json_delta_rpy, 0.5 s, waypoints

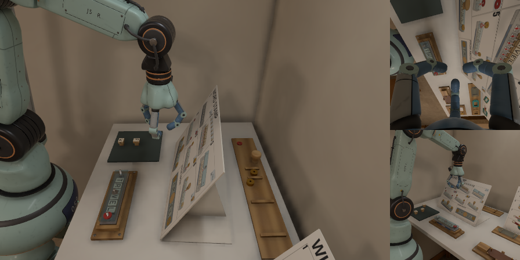R 371 -72 232, -4 1 -100, 66 -75 -4, 33, tips 0 -25 133, 21 12 132, -21 13 132. Base. Camera 370 -625 618, 14 81 -58, 99 -17 1

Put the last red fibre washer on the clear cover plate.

{"arm": {"position": {"x": 136.5, "y": 98.0, "z": 107.1}, "rotation": {"roll": 1.1, "pitch": -0.3, "yaw": 0.0}, "thumb": {"thumb_x": 0.0, "thumb_y": 0.4, "thumb_z": 0.0}, "index": {"index_x": -0.6, "index_y": 0.3, "index_z": -0.1}, "middle": {"middle_x": 0.2, "middle_y": 0.0, "middle_z": -0.1}}}
